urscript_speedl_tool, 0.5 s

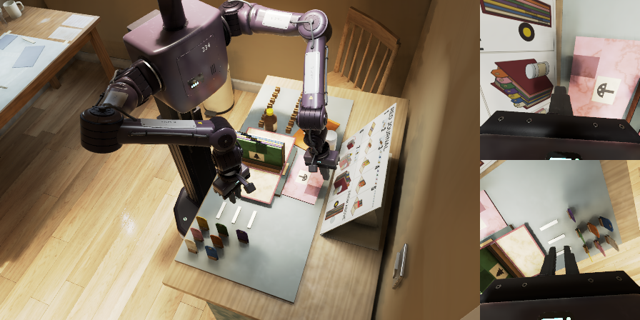R -118 987 619, 0 100 0, -69 0 -72, 14. L 194 1116 767, 22 97 -10, -88 24 41, 0. Base. Camera 1185, -8 79 61, 99 10 0

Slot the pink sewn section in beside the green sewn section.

speedl(in_tool([0.001, 0.000, 0.000, 0.00, 0.00, 0.00]), a=5) # right
rq_move(223) # right
speedl(in_tool([-0.003, 0.013, 0.072, 0.00, 0.00, -0.01]), a=5) # left
rq_move(255) # left
set_base([0.000, 0.000, 0.000])
